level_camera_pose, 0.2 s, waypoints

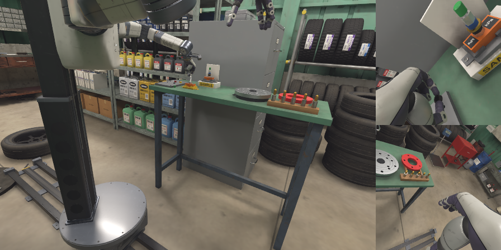R 182 -80 675, 0 100 0, 97 0 22, 96, tips 15 -12 123, 21 106 124, 4 106 125, -13 107 122, -28 104 102. L 15 192 1406, -22 97 14, -54 0 -84, 4, tips 17 -32 106, 18 -59 108, 7 -44 68, -10 -41 61, -21 -40 55. Base. Camera 1129, 2 38 93, 100 -5 0
R546480419500600500597500522096t500500500i500500500m500500500r500500500l500500500 L504548601478597514446500416004t500500500i500500500m500500500r500500500l500500500 B500500500

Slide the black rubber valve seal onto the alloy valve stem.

L504537594479597515445501417003i500502499l501500501
